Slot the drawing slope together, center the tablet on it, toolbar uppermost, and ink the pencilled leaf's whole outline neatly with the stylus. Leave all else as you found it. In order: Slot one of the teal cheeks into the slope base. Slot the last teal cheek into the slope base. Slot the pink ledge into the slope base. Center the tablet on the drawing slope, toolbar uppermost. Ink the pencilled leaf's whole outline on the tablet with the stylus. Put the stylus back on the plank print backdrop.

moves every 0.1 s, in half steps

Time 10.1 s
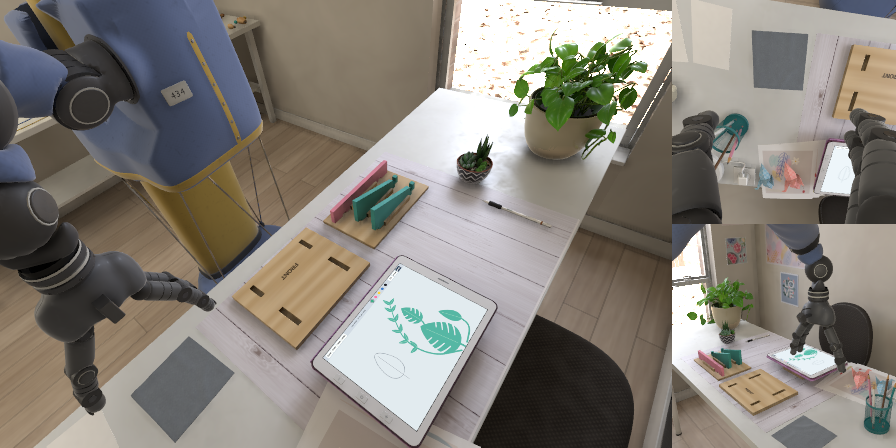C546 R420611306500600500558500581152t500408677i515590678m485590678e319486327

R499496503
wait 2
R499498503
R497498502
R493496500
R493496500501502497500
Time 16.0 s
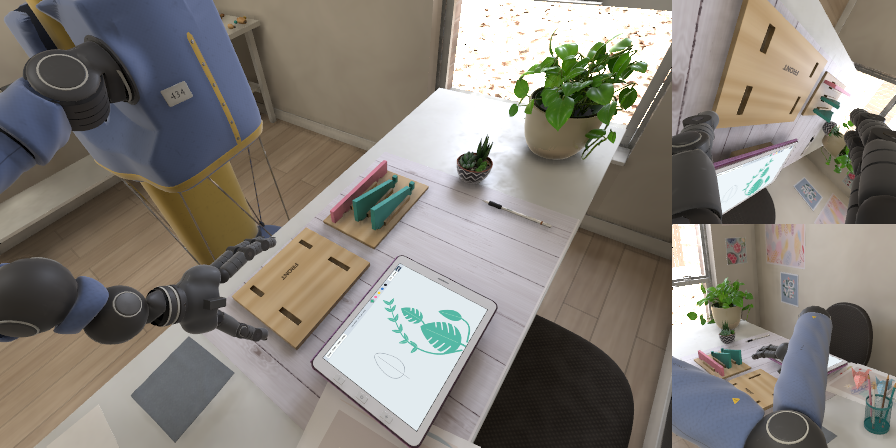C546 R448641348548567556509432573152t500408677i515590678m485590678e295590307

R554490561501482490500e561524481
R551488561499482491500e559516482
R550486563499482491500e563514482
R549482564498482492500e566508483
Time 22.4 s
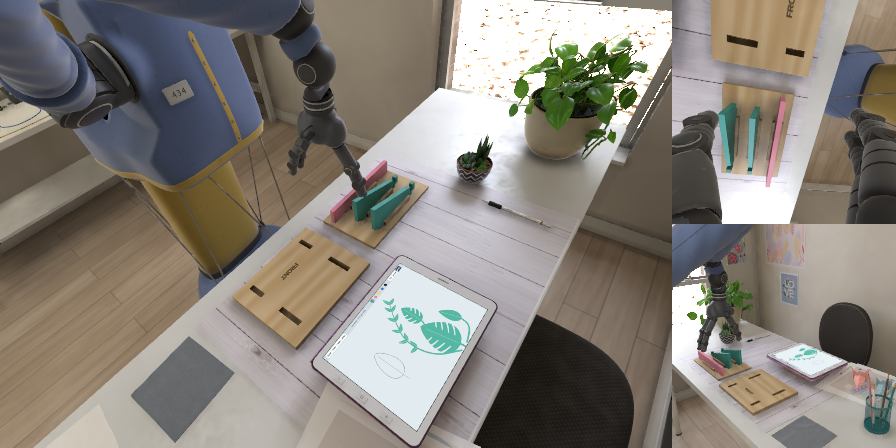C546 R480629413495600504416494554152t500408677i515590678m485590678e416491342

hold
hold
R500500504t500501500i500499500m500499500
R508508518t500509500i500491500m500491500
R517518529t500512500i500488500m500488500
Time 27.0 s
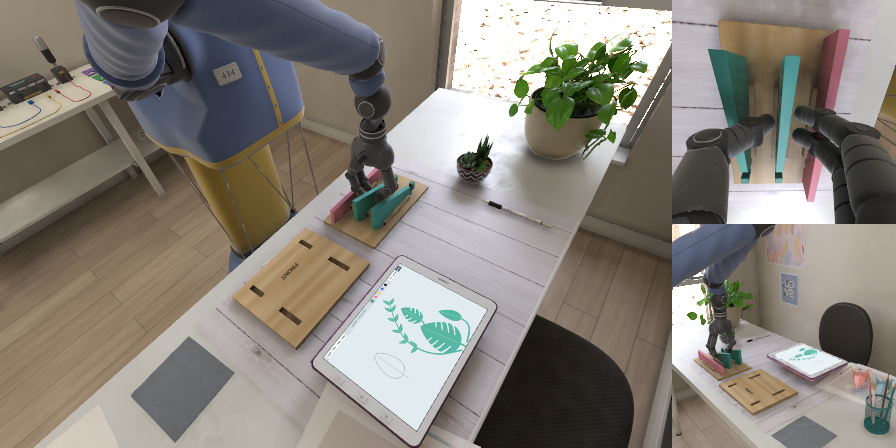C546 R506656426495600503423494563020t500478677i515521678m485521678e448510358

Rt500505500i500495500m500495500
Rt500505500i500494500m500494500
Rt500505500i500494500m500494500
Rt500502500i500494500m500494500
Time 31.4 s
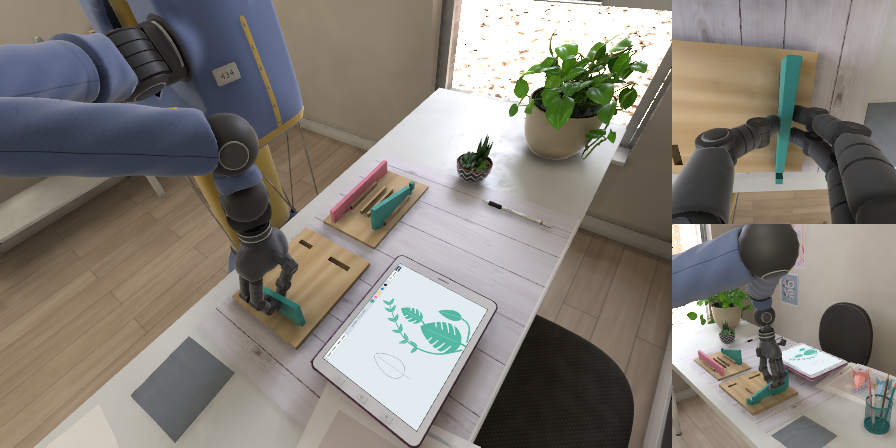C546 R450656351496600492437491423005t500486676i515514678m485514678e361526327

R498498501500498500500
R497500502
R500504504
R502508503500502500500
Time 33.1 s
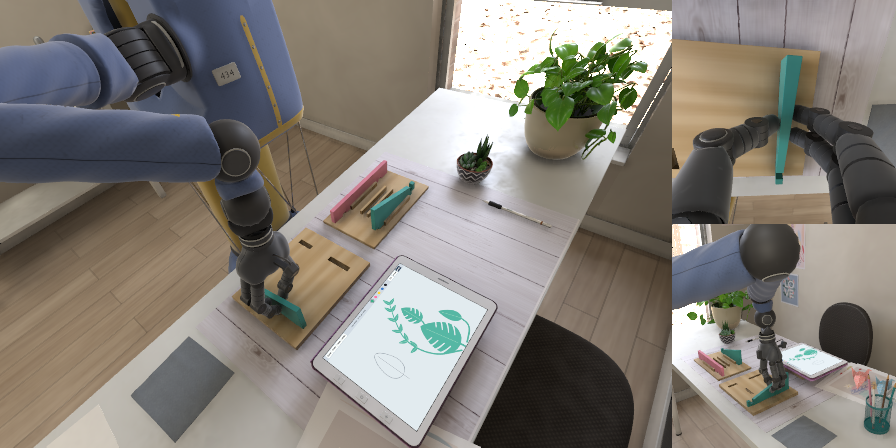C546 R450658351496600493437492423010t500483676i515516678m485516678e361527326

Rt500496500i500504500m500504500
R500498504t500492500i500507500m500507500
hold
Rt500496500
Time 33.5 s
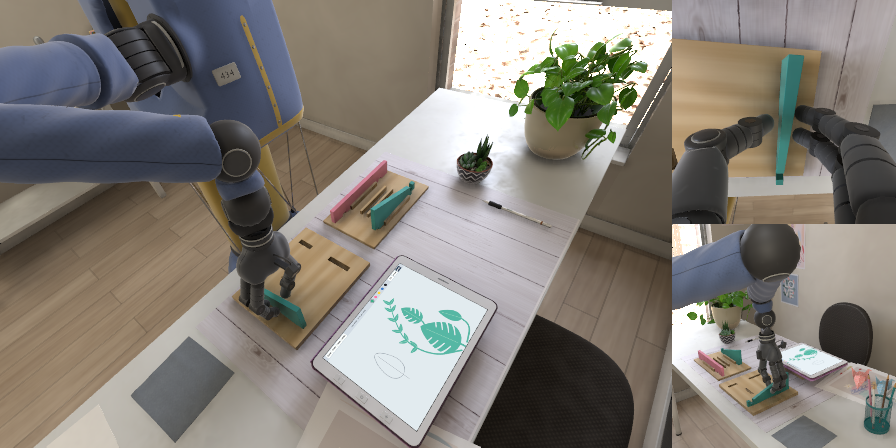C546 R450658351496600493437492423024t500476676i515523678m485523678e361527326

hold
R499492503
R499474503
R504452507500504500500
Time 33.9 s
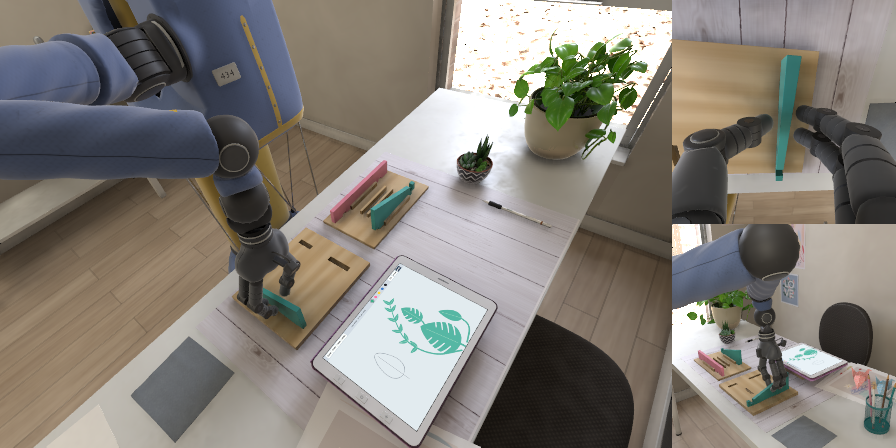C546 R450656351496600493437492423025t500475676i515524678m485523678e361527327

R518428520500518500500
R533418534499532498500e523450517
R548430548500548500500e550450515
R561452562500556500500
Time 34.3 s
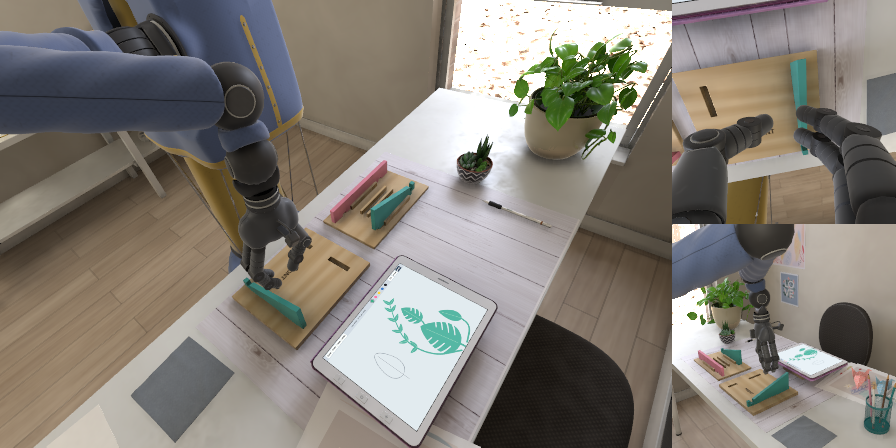C546 R457640359495600494418492443025t500475676i515524678m485524678e366517330

R576476576500560500500
R586490585502560499500e612488510
R590498589502560499500e616492514
R590498592502560499500e613498516
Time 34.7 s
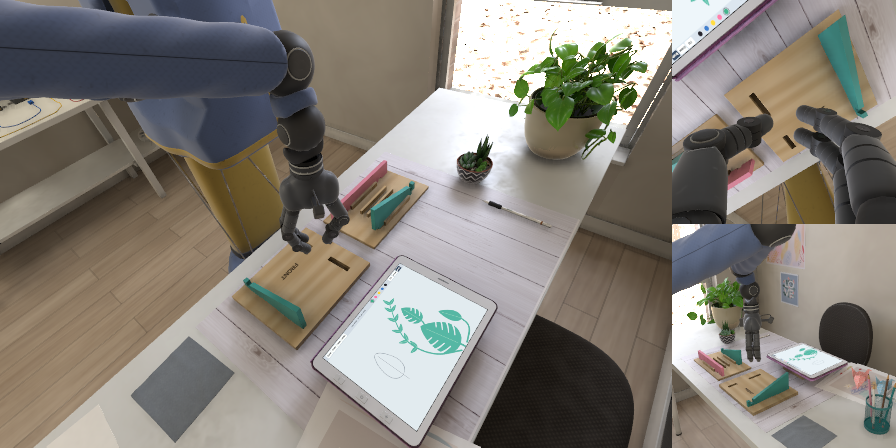C546 R476639377493600496402492484025t500475676i515524678m485524678e390513333

R591498593501560497500e609504518
R590498592501558497500e604508521
R590498592501560497500e603512524
R590498592501560497500e601516527
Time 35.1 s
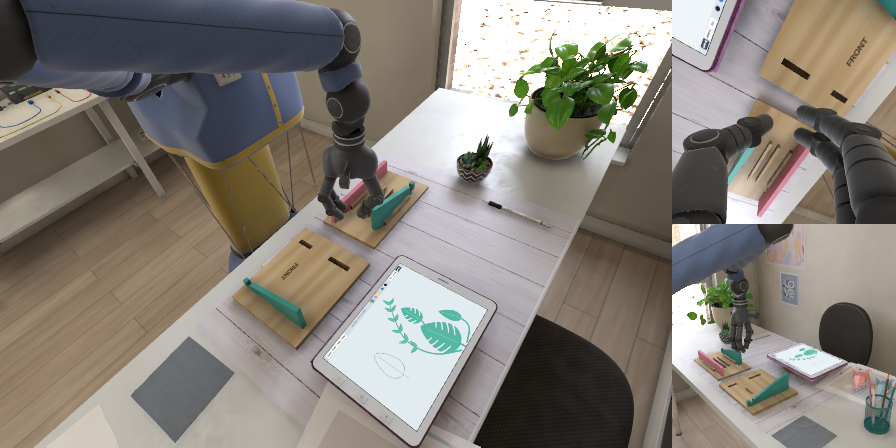C546 R492639394493600499403493522025t500475676i515524678m485524678e415513339

R590498592502560496500e596518530
R588500588502556496500e592522532
R575502575501544497500e580520530
R561506562501530497500e566520527
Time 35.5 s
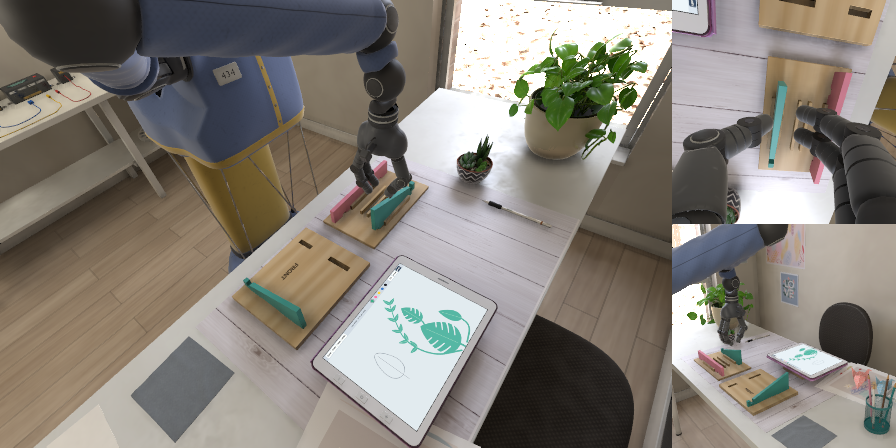C546 R512639413495600502420494560025t500475676i515524678m485524678e436515347

R541512543501516497500
R521514525
R506508510
hold
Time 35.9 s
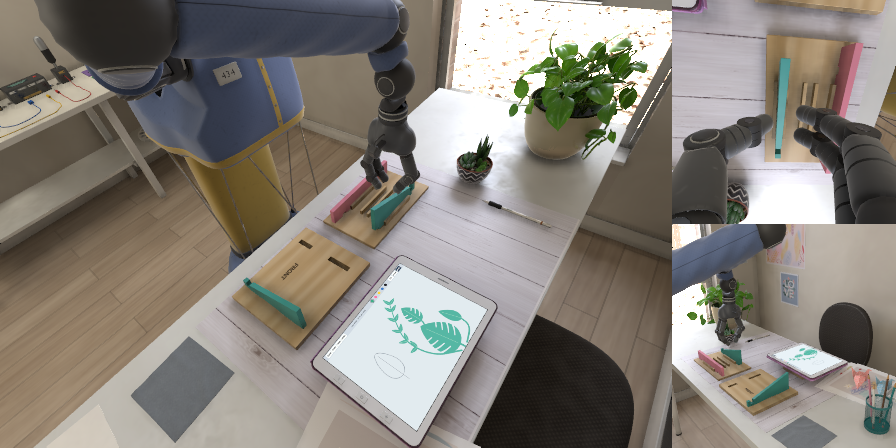C546 R516642417496600503423495563025t500475676i515524678m485524678e443518350

R499498503
hold
R501502502i500499500
R500512500501500502500t500504499i500496499m500496499
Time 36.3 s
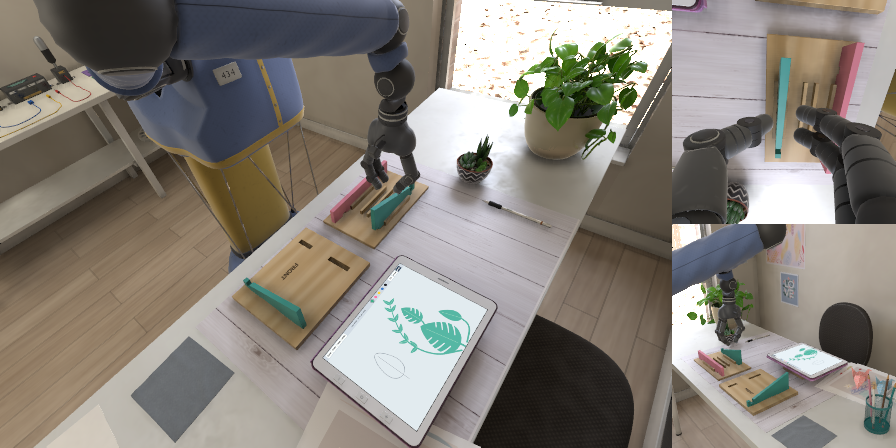C546 R516642418496600503422495563025t500475676i515524678m485524678e443518350

R500524500t500500501i500499500m500499500
R500534500501500502500t500505499i500495499m500495499
R503538501t500500501i500499500m500500501
R501540502i500501500
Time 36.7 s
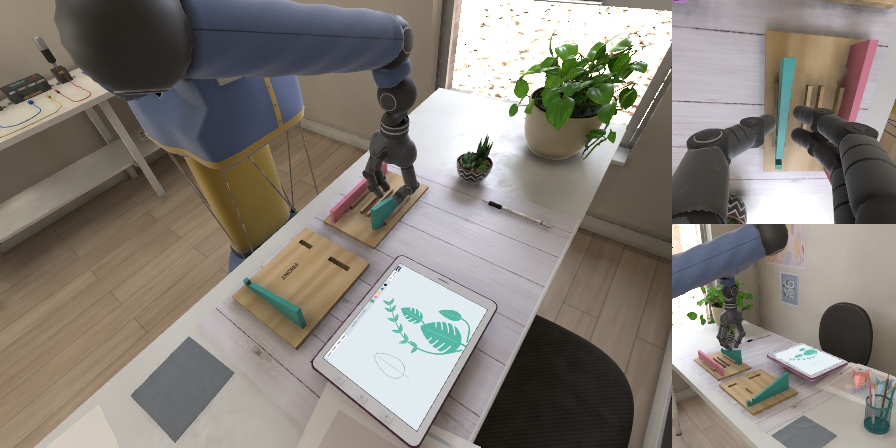C546 R517650417495600504423493563019t500478676i515520678m485521678e445523349

R499538503m500501500
R498528501t500499500i500501500e509520499
R498518501e504512500
R499508503
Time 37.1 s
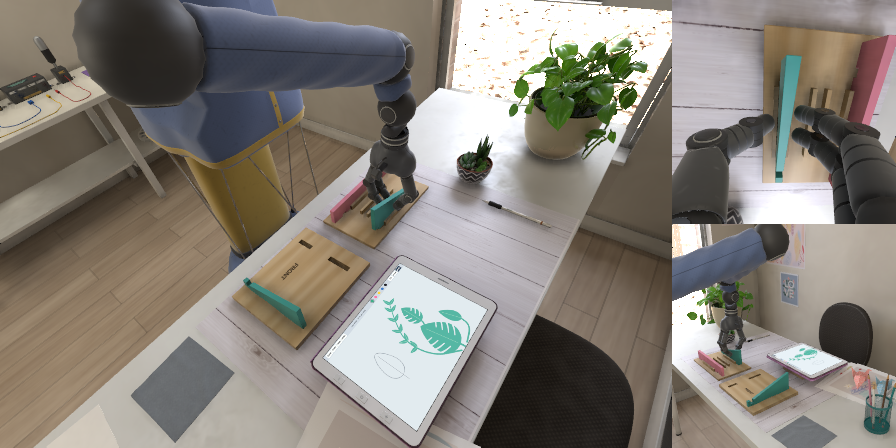C546 R516656417494600504423493563022t500477677i515522678m485521678e447527348

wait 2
Rt500501500
Rt500505500i500496500m500496500
hold
Rt500505500i500496500m500496500
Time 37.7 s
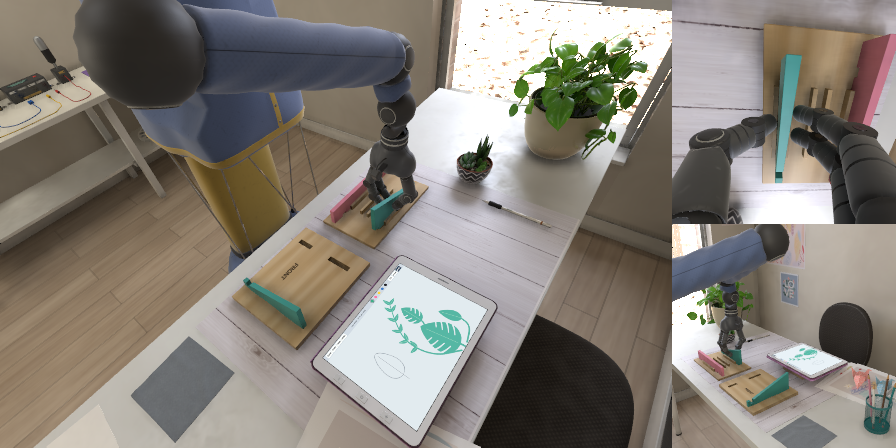C546 R517656417495600504423494563015t500480677i515519678m485519678e447528348

Rt500505500i500495500m500496500
Rt500505500m500496500
Rt500503500i500495500m500496500
Rt500506497i500496498m500496498
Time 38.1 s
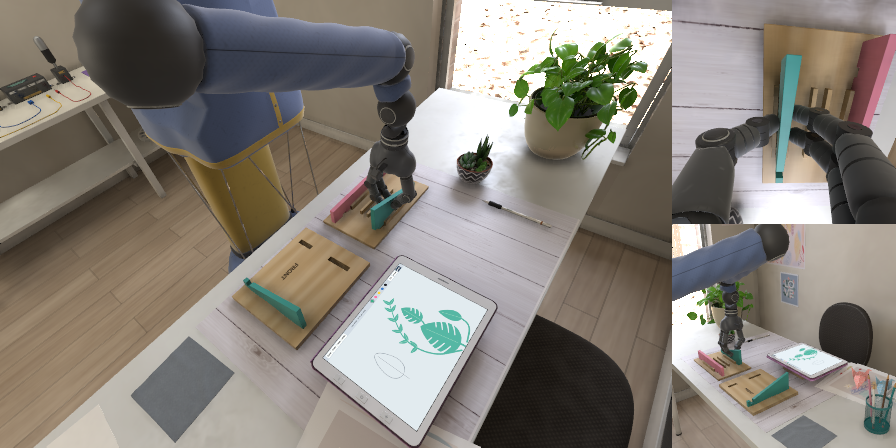C546 R517656417495600504423494563009t500484677i515515678m485515678e447528348

Rt500516492i500488495m500489495
Rt500526486i500482491m500482491
Rt500527486i500480491m500480491
R498484501
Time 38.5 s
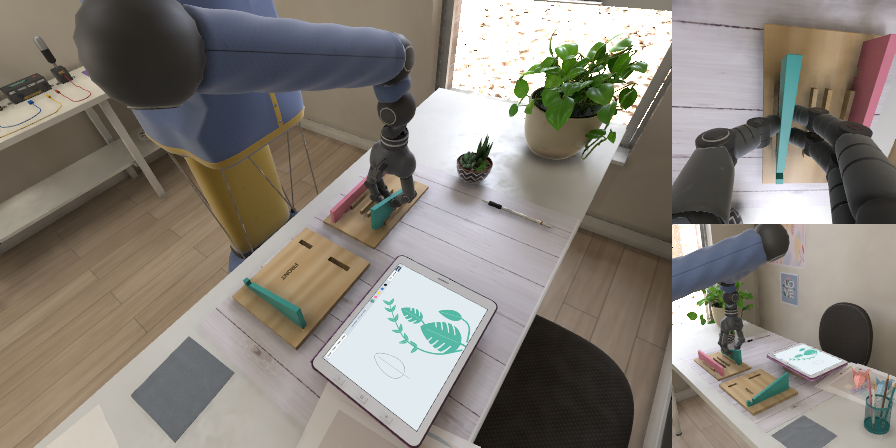C546 R517656417495600504423493563005t500486676i515514677m485514677e447528348

R497464499t500525487
R489446493500486500500
R477436483500466500500
R468442477500450500500e460448498
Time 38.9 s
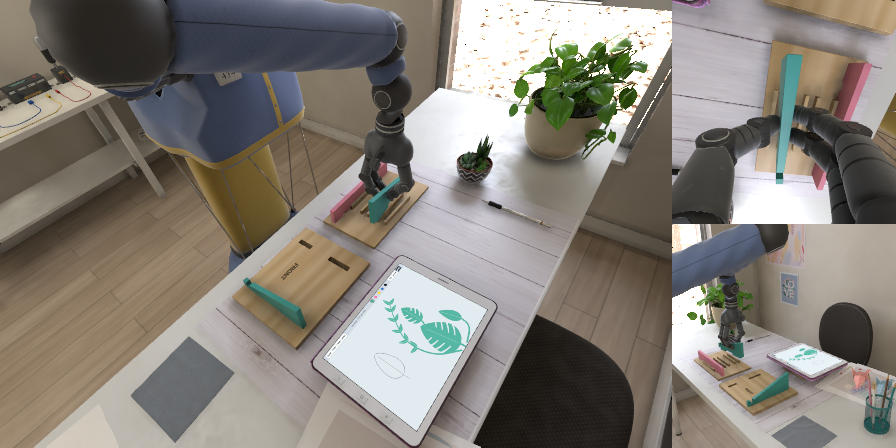C546 R514647415495600503416494553005t500486676i515514677m485514677e441521348

R463458473500442500500e459456496
R457472465501440502500e454466492
R449484460499440503500e447474484
R445488456500440500500e441480481
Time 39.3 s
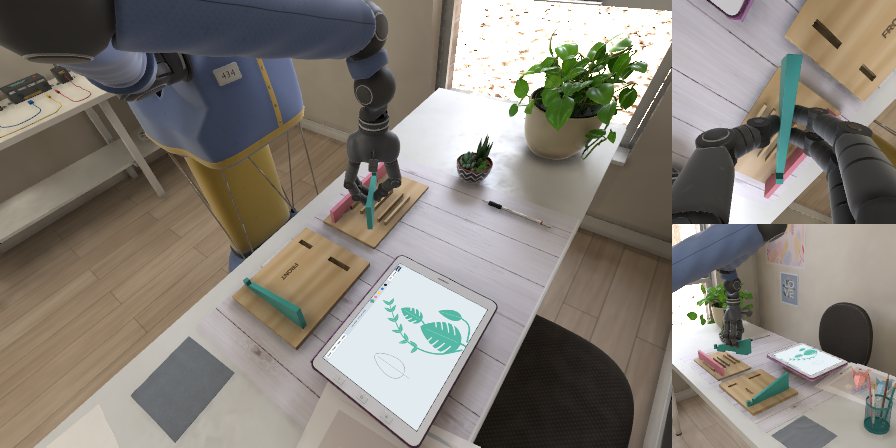C546 R503640406493600500400493507005t500486676i515514677m485514677e431512346

R436494454500438500500e436486477
R438496453500440500500e434488478
R440498456498440501500
R447500459498440501500
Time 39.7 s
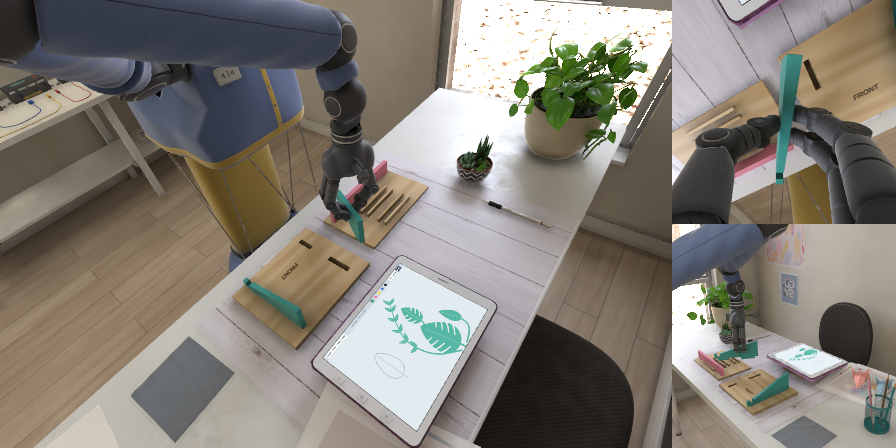C546 R490640395494600497407494463005t500486676i515514677m485514677e417509341

R451500463500440500500
R449506463500442500500
R446512457500450500500e435506480
R454526464498460501500
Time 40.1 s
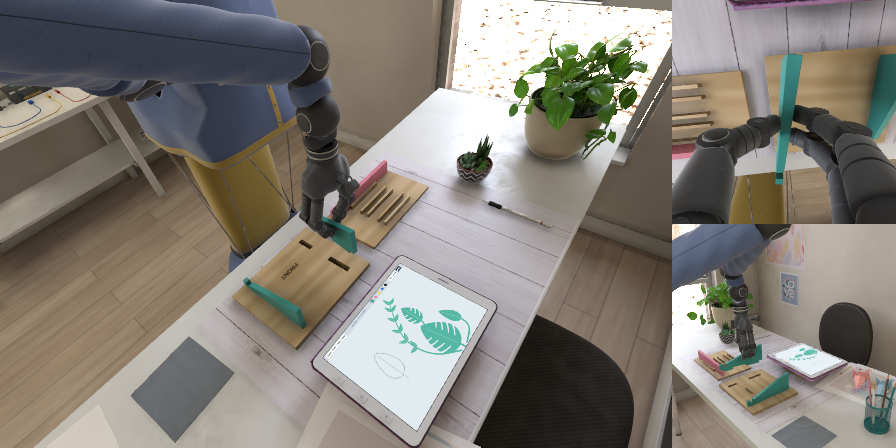C546 R479642386496600496429494430005t500486676i515514677m485514677e404509337

R469542478498470501500
R484546493500482500500
R495536499500492500500
R498520501
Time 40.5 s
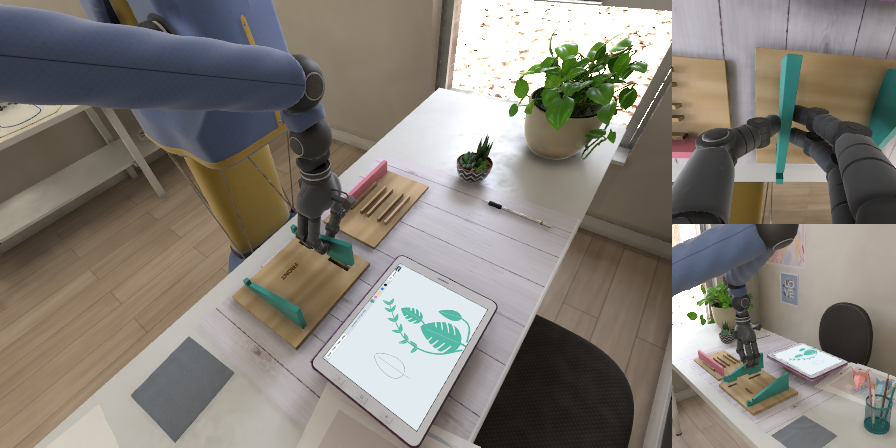C546 R476652384496600495438494422005t500486676i515514677m485514677e402515334

R499506503
hold
hold
hold
R501500502498502501500
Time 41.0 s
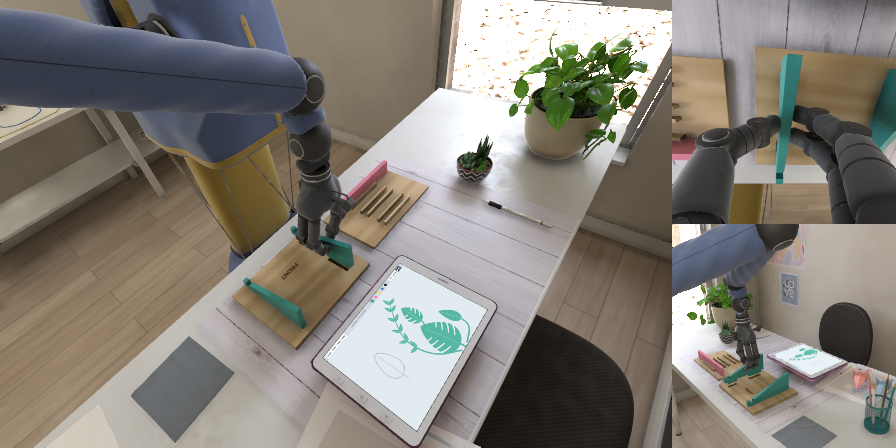C546 R476652384496600495438494422005t500486676i515514677m485514677e402516334

R502502503497502499500
R500504504496500500500
R500504504496500500500
R500506504
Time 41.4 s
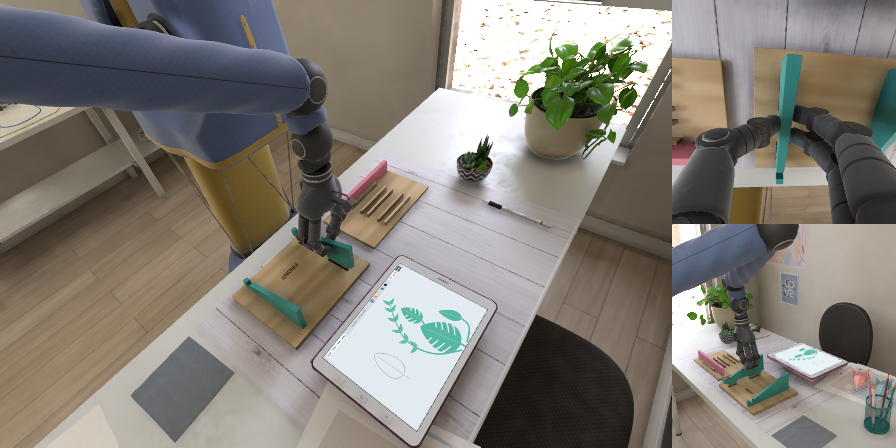C546 R476653384496600493437492423005t500486676i515514677m485514677e405516334

R500508504
R499506503500502500500
R501504502
R501502502
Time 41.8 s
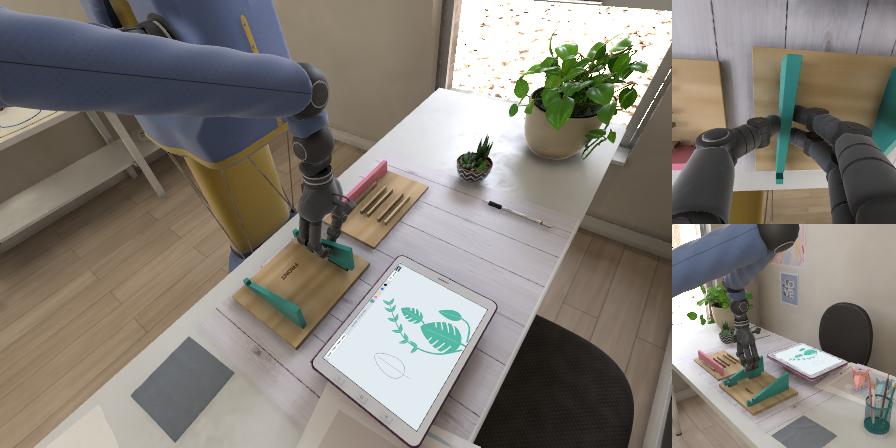C546 R476655384496600492436492423005t500486676i515514677m485514677e406517334

R501502502e500500500
R498500501500498500500
hold
R498500501
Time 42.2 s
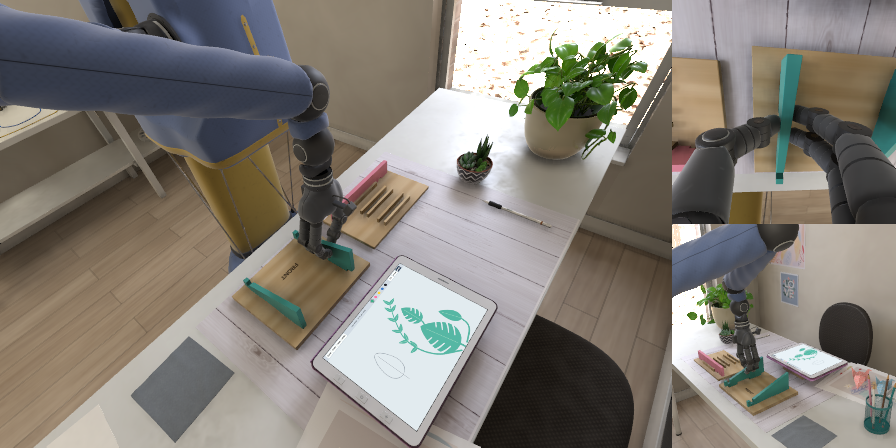C546 R476656384496600493437492423005t500486676i515514677m485514677e406517334

R499504503
R500506504
R502508503
R501506502
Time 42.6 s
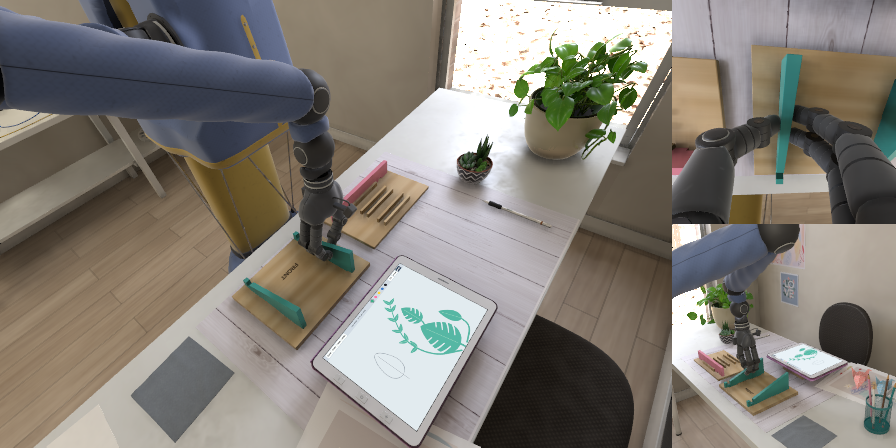C546 R477658384496600493437492423005t500486676i515514677m485514677e407518334

R499502503
hold
hold
R499498503
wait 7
Rt500519491i500484493m500485494
Rt500507497i500494498m500495498
Rt500499500i500501500m500501500
Rt500498500i500502500m500502500
Rt500497500i500503500m500503500
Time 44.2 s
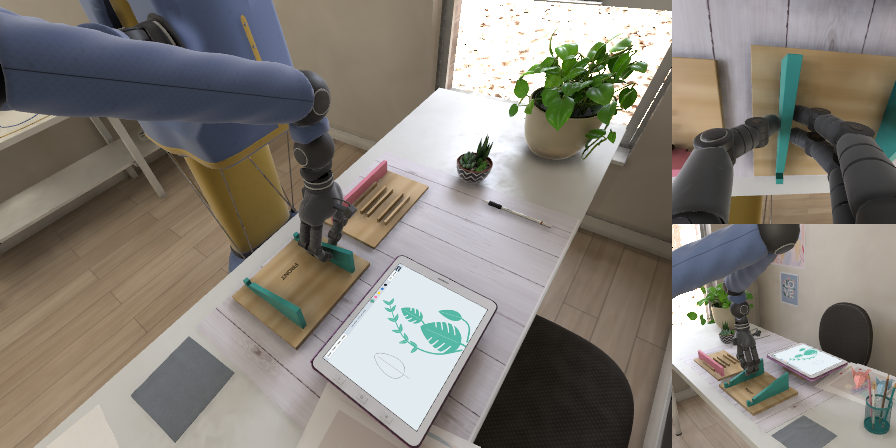C546 R476658384496600493437492423010t500484676i515517678m485517677e407518334

Rt500496500i500504500m500504500
Rt500492500i500507500m500507500
Ri500505500m500505500
hold
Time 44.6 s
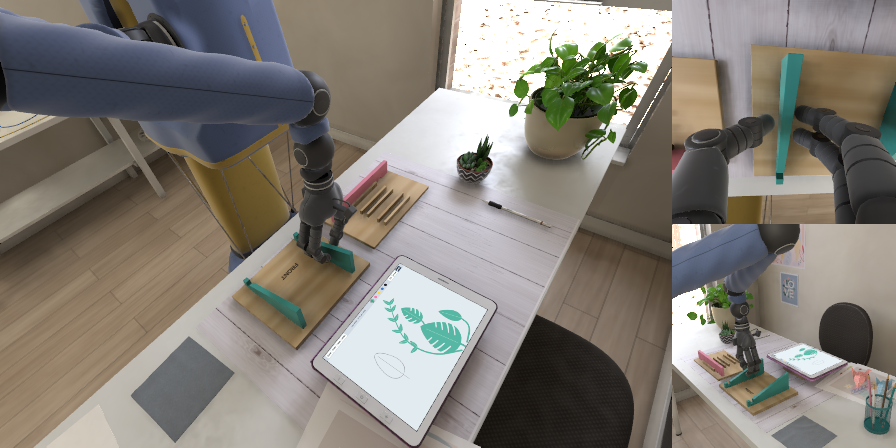C546 R476658384496600493437492423024t500476676i515523678m485523677e407518334

hold
R501494502
R500476504
R503454510500506500500
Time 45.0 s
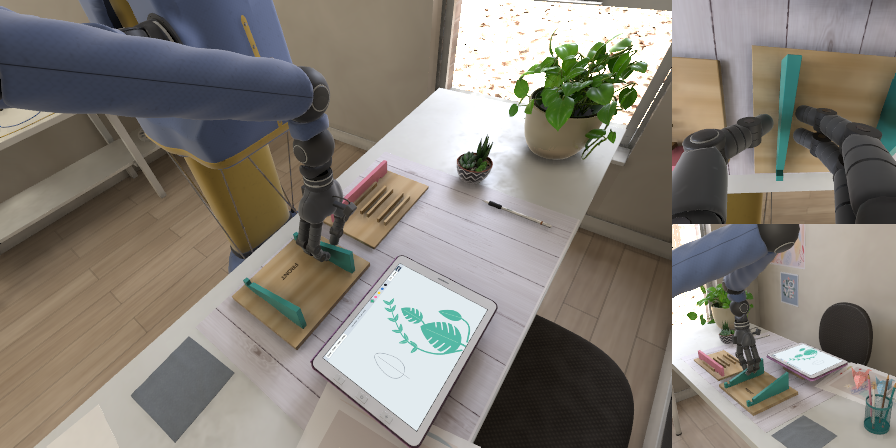C546 R476655384496600493436492423025t500475676i515523678m485523677e406517334

R507442524500526500500
R511444535500546500500e510472517
R516454544500558500500e519476517
R517468546500562500500e524488514
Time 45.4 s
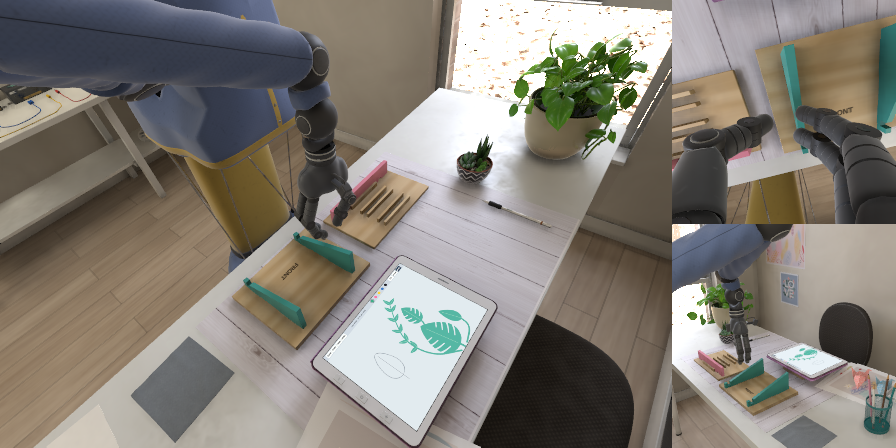C546 R479645390495600494417492444025t500475676i515523678m485523677e407511337

R517480550500564500500e531498510
R518486556500564500500e537506509
R522492566502564499500e543508510
R522496570502564499500e544510512
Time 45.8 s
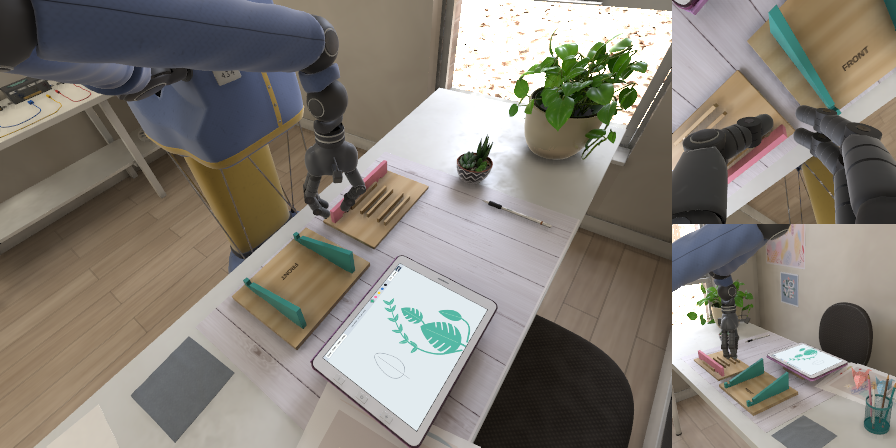C546 R483643404493600498400493494025t500475676i515523678m485523677e416510340

R523498572502564499500e546512513
R524498574502564499500
R524498574502564499500
R522500570502562499500
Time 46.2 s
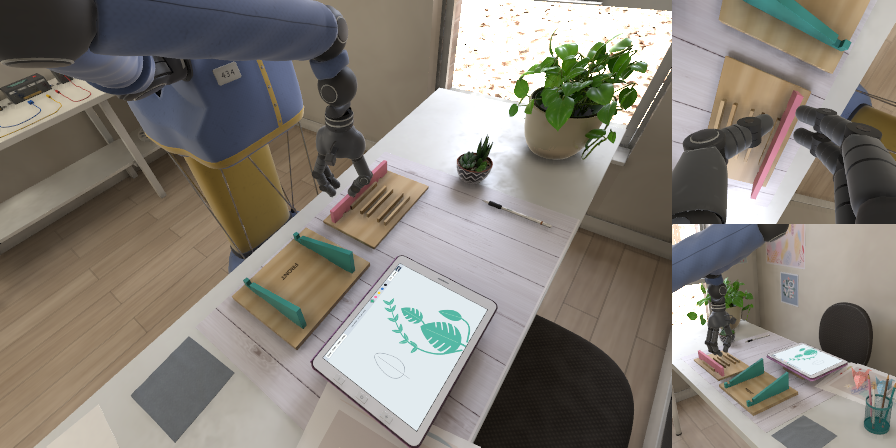C546 R488643419494600502409494540025t500475676i515523678m485523677e427512344

R520502562500556500500
R516504553500546500500e537514513
R514510540502526499500e527510510
R508514530502510499500e522514506
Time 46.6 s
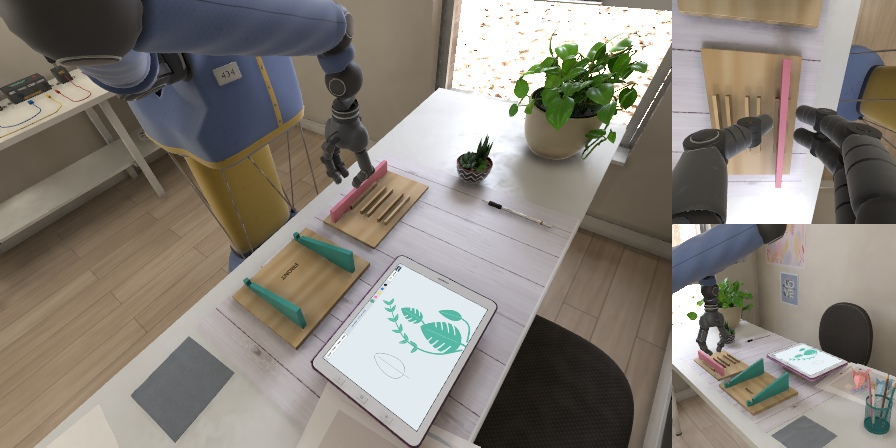C546 R492645429495600503423494563025t500475676i515523678m485523677e436514348

R505510518
R502502508
hold
hold
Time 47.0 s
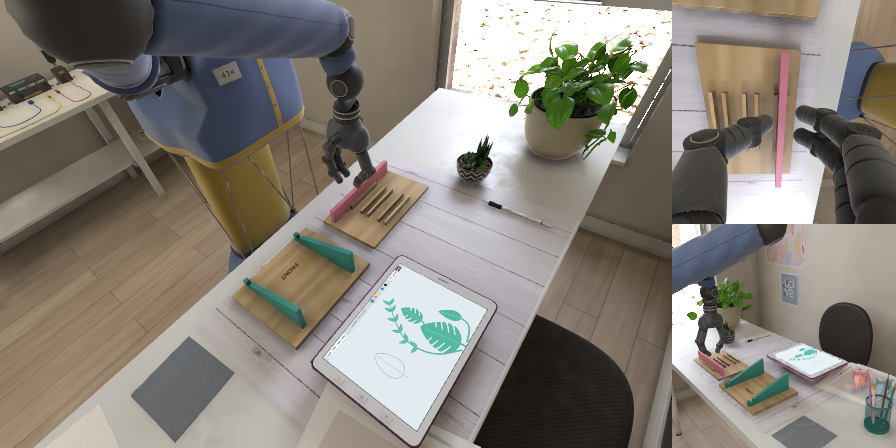C546 R492646430495600504423494564025t500475676i515523678m485523677e438516348

R499512503t500502500i500498500m500498500
R499526503501498502500t500504499i500497499
R499536503t500501500i500499500
R500540500501498502500t500505498i500496499m500497499
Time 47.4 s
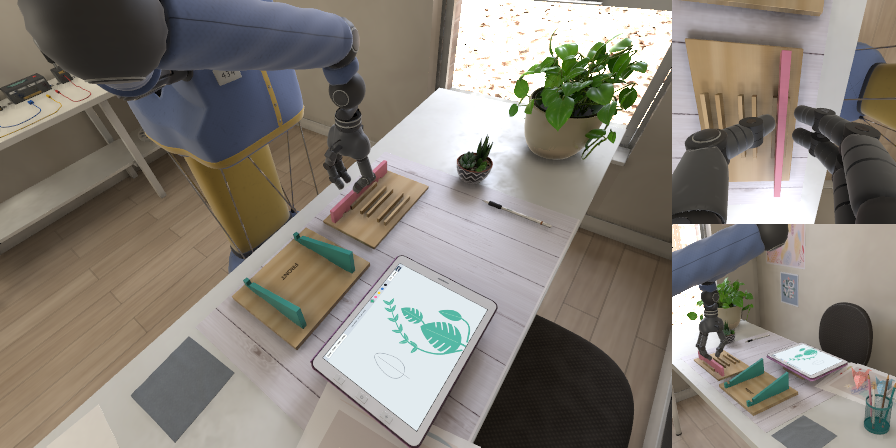C546 R492652430494600504423492563021t500478676i515521677m485521677e440519347

R498542501t500499501i500501501m500501501
R499538503t500504499i500497499m500497499
R499530503t500497501i500502501m500501501
R499520503t500498501e504518495
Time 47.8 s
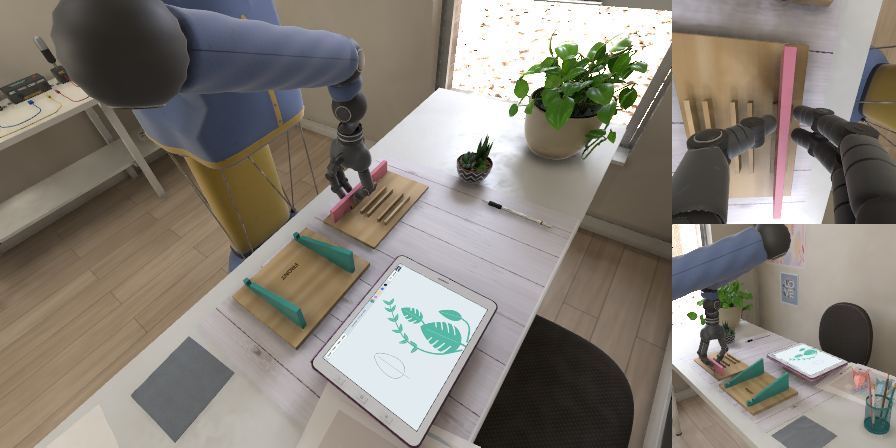C546 R492659430493600505422492563017t500480675i515520677m485520677e443526346

R499510503i500502501e500508496
R499502503e498504497
Re495502496
hold
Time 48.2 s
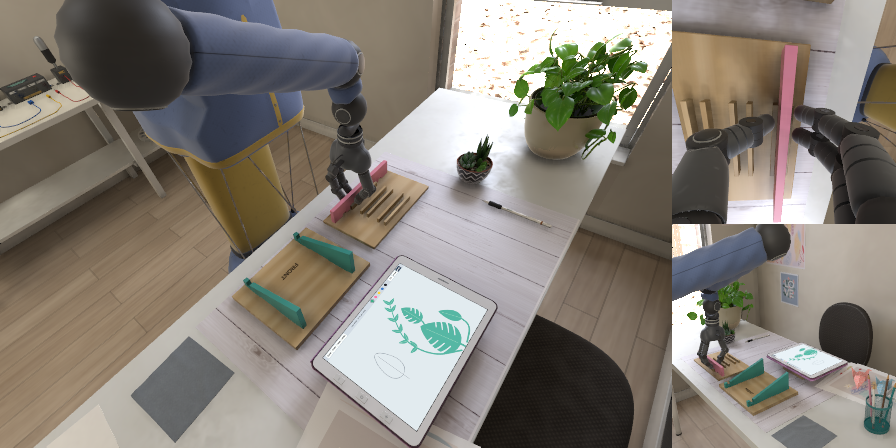C546 R492660430493600505422492562022t500477677i515521678m485521678e444527347

Rt500504500i500496500m500496500
Rt500505500i500495500m500495500
Rt500505500i500495500m500495500
Rt500505500i500495500m500495500
